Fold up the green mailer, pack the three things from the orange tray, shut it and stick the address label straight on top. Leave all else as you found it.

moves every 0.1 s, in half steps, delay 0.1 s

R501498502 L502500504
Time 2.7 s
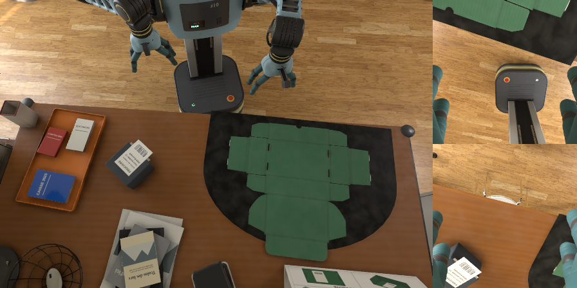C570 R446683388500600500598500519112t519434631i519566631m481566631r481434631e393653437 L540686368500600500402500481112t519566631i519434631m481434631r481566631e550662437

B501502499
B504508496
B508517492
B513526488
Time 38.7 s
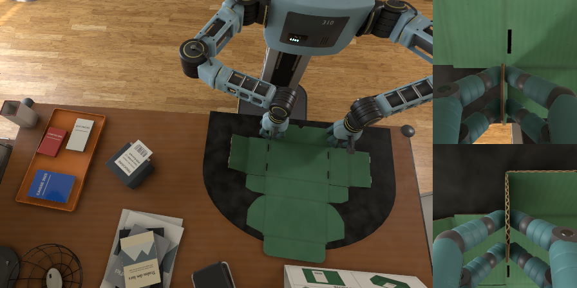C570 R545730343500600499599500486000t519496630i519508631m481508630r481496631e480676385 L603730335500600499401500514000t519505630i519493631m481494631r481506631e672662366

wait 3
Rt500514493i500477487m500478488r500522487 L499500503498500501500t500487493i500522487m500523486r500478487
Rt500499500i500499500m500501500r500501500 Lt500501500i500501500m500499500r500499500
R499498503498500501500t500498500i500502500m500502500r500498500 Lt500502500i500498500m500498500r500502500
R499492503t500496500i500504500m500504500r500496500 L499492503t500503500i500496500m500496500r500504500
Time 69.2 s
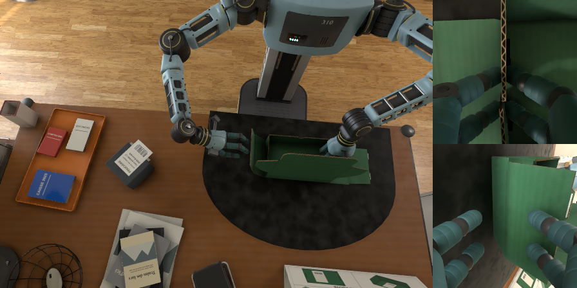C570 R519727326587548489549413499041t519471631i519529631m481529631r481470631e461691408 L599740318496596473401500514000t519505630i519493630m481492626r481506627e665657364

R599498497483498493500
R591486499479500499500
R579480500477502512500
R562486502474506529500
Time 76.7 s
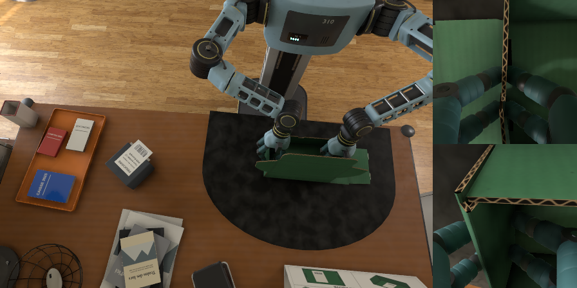C570 R543737323484594470598513487011t518484628i519512627m481509628r481484628e488671380 L599739318496596473401500514000t519505630i519493630m481492626r481506627e665657364

Rt500505498
Rm500485492
Ri500493497
R498512501501502502500t500508497i500489495m500481489r500519491
R500516500503504510500t500517492i500476486m500470479r500531482
R502518499502506517500t500519491i500474485m500468477r500533480
R503518501504504516500
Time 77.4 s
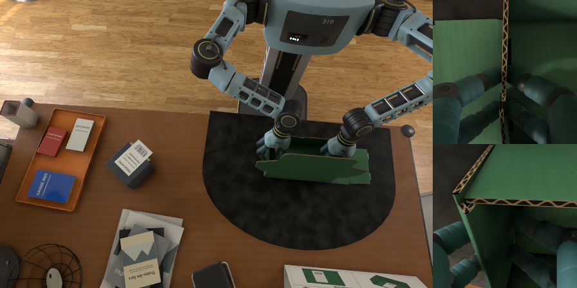C570 R543738323482594470598515486009t518485627i519511627m481509627r481485628e489671379 L599739318496596473401500514000t519505630i519493630m481492626r481506627e665657364

Ri500478486
Ri500475483m500470479r500531482
hold
hold
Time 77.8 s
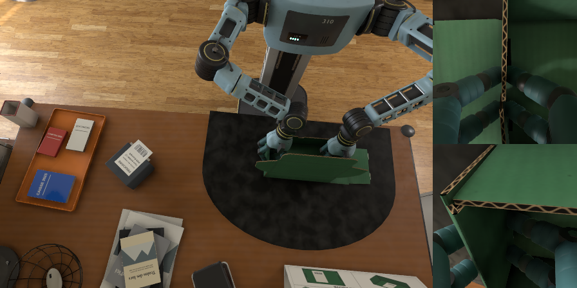C570 R543738323475592472596522484006t518486627i519508626m481507627r481486627e493671377 L599739318496596473401500514000t519505630i519493630m481492626r481506627e665657364

R504512503499500494500t500509496i500487493m500484491r500517492
R506510504498498487500t500501500i500501500m500501500r500501500
R509510504498494483500t500498500i500502500m500502500r500498500
R509508504498494483500t500497500i500504500m500504500r500497500
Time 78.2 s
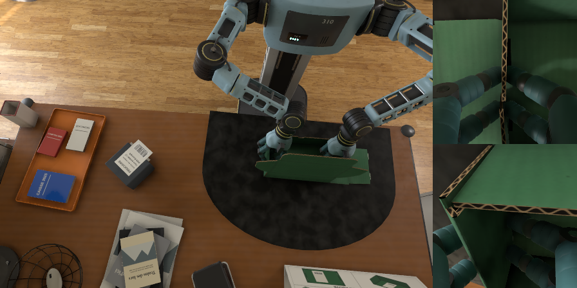C570 R543738323477593471597519484008t518484627i519508626m481507627r481484628e492671378 L599739318496596473401500514000t519505630i519493630m481492626r481506627e665657364

R509504504497494481500t500492501i500513503m500515502r500493501
R509498504497494481500t500490502i500518504m500520503r500490502
R509498504497494481500t501489503i500520504m500516503r500489502
R509496504495494482500t501495502i500517503m500509502
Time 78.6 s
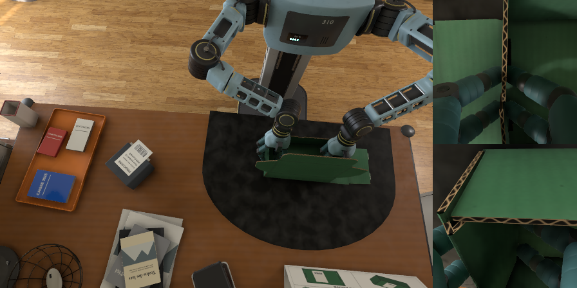C570 R545739324490594468599507488034t518473629i519523629m481523629r481474630e487672380 L599739318496596473401500514000t519505630i519493630m481492626r481506627e665657364

R506496504495494482500t500500501i500512502r500499501
R506496504496494484500t500502500i500502500m500502501e475498517
Ri500495500
R504498503499498494500t500504499i500493499m500494499r500505499
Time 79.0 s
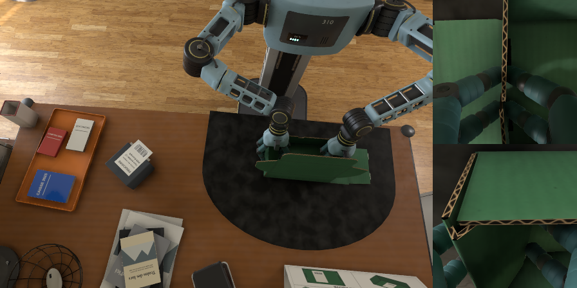C570 R546738324499594466600498491049t518470631i519536631m481528631r481470631e483673383 L599739318496596473401500514000t519505630i519493630m481492626r481506627e665657364

Rt500509498i500487498m500486497r500513497
Rt500512497i500484496m500482495r500518495
Rt500509499i500490498m500491498r500514497
R504500498i500495499m500498500r500509498
